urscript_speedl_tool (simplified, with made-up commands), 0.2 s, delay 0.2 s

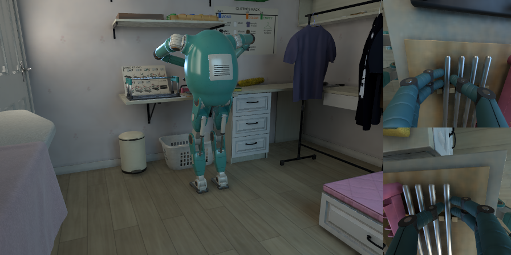R 295 285 2553, -5 99 15, 34 16 -93, 11, tips 0 -14 144, 12 14 145, -12 14 145. L -8 284 2441, -4 99 13, -33 -14 93, 10, tips 0 13 144, 12 -14 145, -12 -14 145. Base. Camera 1067, -1 24 97, 100 2 0

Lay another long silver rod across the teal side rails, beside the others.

right: speedl(in_tool([-0.002, 0.001, 0.002, 0.00, 0.00, 0.00]), a=5)
right: rq_move(220)
right: set_thumb([0.000, -0.028, 0.009])
right: set_index([0.000, 0.015, 0.006])
right: set_middle([0.000, 0.014, 0.006])
left: speedl(in_tool([0.000, 0.000, 0.000, 0.00, 0.00, 0.00]), a=5)
left: rq_move(220)
left: set_thumb([0.000, 0.005, 0.003])
left: set_index([0.000, 0.000, 0.000])
left: set_middle([0.000, 0.000, 0.000])
set_base([0.000, 0.000, 0.00])
